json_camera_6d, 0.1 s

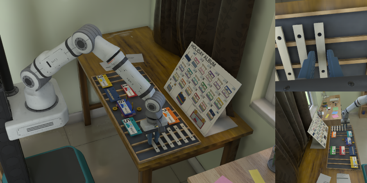R 69 220 1499, -1 80 60, -92 23 -32, 22. Camera 1112, 1 -80 -60
{"arm": {"position": [0.069, 0.220, 1.499], "rotation": [0.394, 0.559, -0.730, -0.919, 0.231, -0.319], "gripper": 0.022}}

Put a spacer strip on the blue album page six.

{"arm": {"position": [0.068, 0.223, 1.501], "rotation": [0.394, 0.558, -0.730, -0.919, 0.231, -0.319], "gripper": 0.022}}
